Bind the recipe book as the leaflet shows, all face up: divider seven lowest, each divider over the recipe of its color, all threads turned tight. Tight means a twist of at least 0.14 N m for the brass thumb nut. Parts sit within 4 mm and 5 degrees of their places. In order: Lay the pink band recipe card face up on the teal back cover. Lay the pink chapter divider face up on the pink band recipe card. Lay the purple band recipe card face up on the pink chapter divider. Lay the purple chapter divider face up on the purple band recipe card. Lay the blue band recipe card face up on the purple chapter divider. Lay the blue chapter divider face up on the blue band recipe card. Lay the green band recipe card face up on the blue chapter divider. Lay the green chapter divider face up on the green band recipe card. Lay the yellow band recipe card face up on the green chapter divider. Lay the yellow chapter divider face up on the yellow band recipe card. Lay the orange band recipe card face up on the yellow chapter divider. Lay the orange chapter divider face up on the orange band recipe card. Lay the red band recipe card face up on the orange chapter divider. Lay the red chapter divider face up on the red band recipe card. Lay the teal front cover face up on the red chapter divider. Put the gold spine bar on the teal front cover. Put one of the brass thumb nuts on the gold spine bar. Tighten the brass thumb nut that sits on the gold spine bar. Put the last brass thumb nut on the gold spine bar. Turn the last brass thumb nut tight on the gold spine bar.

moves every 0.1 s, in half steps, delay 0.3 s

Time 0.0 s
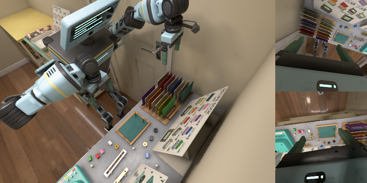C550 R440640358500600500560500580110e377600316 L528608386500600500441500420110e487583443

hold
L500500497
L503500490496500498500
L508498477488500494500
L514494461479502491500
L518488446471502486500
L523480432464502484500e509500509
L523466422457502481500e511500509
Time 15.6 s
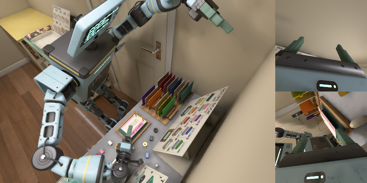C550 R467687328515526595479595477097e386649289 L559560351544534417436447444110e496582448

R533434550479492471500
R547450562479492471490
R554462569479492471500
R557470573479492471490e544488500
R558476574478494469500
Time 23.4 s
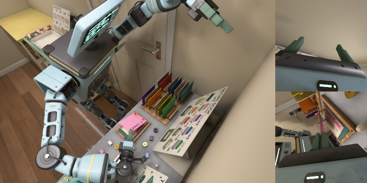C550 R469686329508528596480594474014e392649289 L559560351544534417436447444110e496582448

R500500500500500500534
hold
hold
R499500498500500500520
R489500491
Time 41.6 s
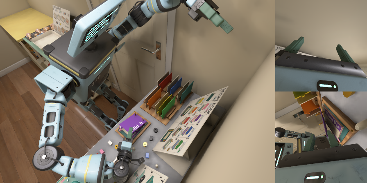C550 R469686330515525596479595478048e388650289 L559560351544534417436447444110e496582448

R495500496500500500520
R484500487
R467496477
R455488471e459478495
R459474477495500493490
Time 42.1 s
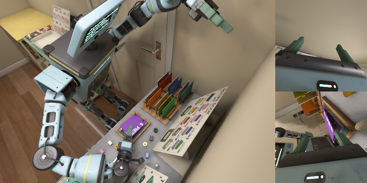C550 R469686329515525596479595478094e388650289 L559560351544534417436447444110e496582448

R482454496486496480500
R502446516480494472481
R514448530478494469500
R519458540478494469490
R524464547479494471500
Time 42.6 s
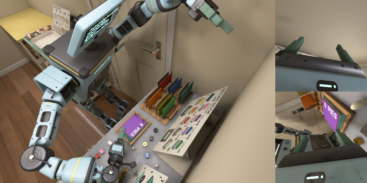C550 R460681324516529594486595474090e378644288 L559560350544534417436447444110e496582448

R527472552479494471489
R531478554480494468500
R532482556480494468490
R532486556479496471500
R532490556479496471490e523488498
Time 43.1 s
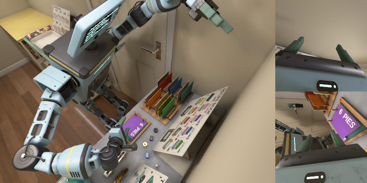C550 R465669336521542588514588455058e377640287 L559560351544534417436447444110e496582448

R532492556478494469500
R532496556478494469489
R533498557481494470500
R535502556481494470492
R535504556479494471500
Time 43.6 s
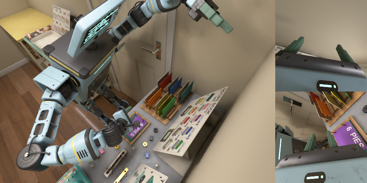C550 R474666351530552580541569440037e383638287 L559560351544534417436447444110e496582448

R535508556479496471500
R537514555478496469500
R534518552478494469500
R532522548479494471500
R529528541481496470500e540502511
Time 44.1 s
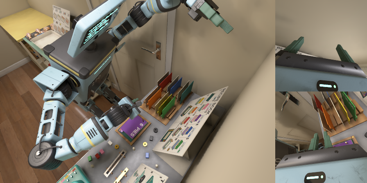C550 R484667366541556571560542432018e395639288 L559560351544534417436447444110e495582448

R523534533480494468500
R517538520483496473500
R509542509490498485500
R503538500495500493500
R500528500
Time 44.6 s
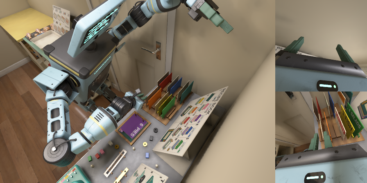C550 R492674379554556563572508431018e407640291 L559560351544534417436447444110e495582448

R500516500
hold
hold
hold
R500500500500500500482
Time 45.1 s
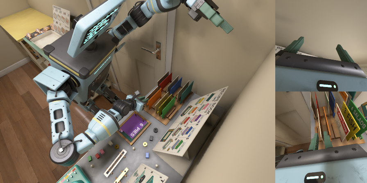C550 R493682380558555561573500431018e407645292 L559560351544534417436447444110e496582448

hold
hold
hold
R500484500
R500456500e502470496
R500428500e504454495
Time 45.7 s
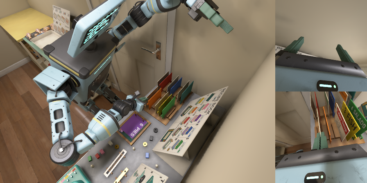C550 R493682380558555561573500431001e407645292 L559560351544534417436447444110e496582448

R500410500e501450494
R498404497501500502500e502450499
R495406493503500505500e495452496
R488424484509502513500
R481448470516504523500
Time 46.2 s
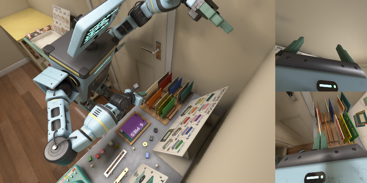C550 R493665380558555561573500431001e408637291 L559560351544534417436447444110e496582448

R474472457520504528500
R471486449521504529500
R471496445523504528500
R472502444523504528500
R473508445521504529500
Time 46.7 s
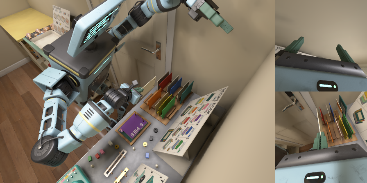C550 R488650372550556566569521430001e402630289 L559560351544534417436447444110e496582448

R475512447521504529500
R476516446521504529500
R476520446521506529500
R477524447521506529500
R477526450521504529500
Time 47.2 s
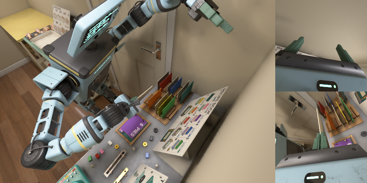C550 R481652357537554576556552435001e391634287 L559560351544534417436447444110e496582448

R478528452521504529500e483508500
R481532452521504529500e490506500
R482536454521504529500
R483538458521506529500
R483540463521506529500
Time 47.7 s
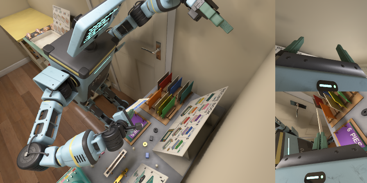C550 R475659343527547584535577446001e384637287 L559560351544534417436447444110e496582449

R486546466521504529500
R487546472521504529500
R491546477521504529500
R494544485521504529500
R494542492521504529500
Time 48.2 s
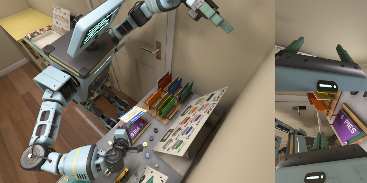C550 R470670332519535592509592463001e383641287 L559560351544534417436447444110e496582448

R497536495517504524500
R499528498510504515500
R500518500
R500508500501500502500
hold
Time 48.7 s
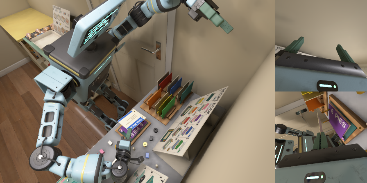C550 R469681329516523596484597480001e386648288 L559560351544534417436447444110e495582448

hold
R500506500
R501512502498500501500
R501518502497500502500
R503518500495500503500
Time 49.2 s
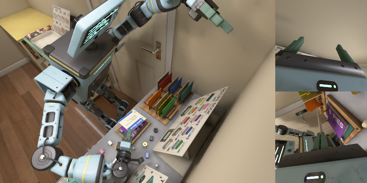C550 R469682329516522596482597481001e387649289 L559560351544534417436447444110e495582448

hold
R500502500
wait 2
R500500500500500500540
R500500500500500500540
R500500500500500500540
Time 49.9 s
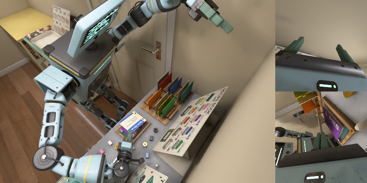C550 R469686329515525596480596478001e388650289 L559560351544534417436447444110e496582448

R500500500500500500540
R500500500500500500540
R500500500500500500529
hold
hold
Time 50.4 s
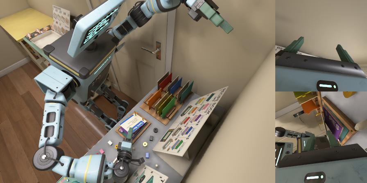C550 R469686329515525596480596478048e388650289 L559560351544534417436447444110e496582448

R497500500500500500520
R487500492
R476500483e485488496
R461494473
R458484471499500498490
